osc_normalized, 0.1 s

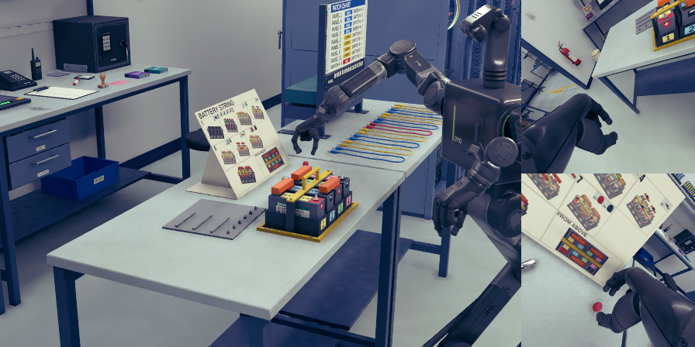R 345 -566 62, 0 0 -100, 71 -71 0, 39, tips 15 20 125, 24 73 125, 6 74 125, -10 41 66, -21 39 60. L 365 370 129, 0 0 -100, -99 17 0, 6, tips 16 -32 124, 16 -62 126, 6 -43 74, -10 -40 66, -22 -39 59. Base. Camera 1294 1725 792, -31 -90 -31, -95 32 0

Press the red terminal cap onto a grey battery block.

[-0.010, -0.009, -0.037, 0.000, 0.000, 0.000, 0.20, 0.000, 0.000, 0.000, 0.000, 0.000, 0.000, 0.000, 0.000, 0.000, 0.000, 0.000, 0.000, 0.000, 0.000, 0.000, 0.000, 0.000, 0.000, 0.000, 0.000, 0.000, 0.87, 0.000, 0.000, 0.000, 0.000, 0.000, 0.000, 0.000, 0.000, 0.000, 0.000, 0.000, 0.000, 0.000, 0.000, 0.000, 0.000, 0.000, 0.000]
